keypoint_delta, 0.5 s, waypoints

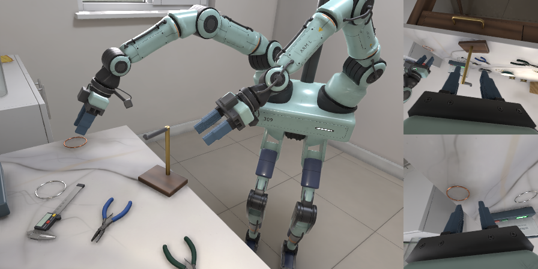R -345 397 756, -51 84 -19, 42 4 -91, 36. L 21 340 638, -78 56 -29, 40 8 -91, 46. Camera 468, 2 47 88, 100 -4 0

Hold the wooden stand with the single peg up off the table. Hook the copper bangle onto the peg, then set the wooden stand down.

R482546491483487506468482500 L465550481463455510482465517
